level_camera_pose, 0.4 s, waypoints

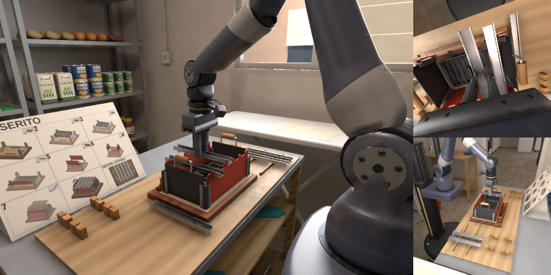R -20 271 685, -1 100 1, -58 0 -81, 22. Base. Camera 427, 0 31 95, 100 1 0
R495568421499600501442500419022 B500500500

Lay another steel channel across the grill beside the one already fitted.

R495573422499600501442500419000
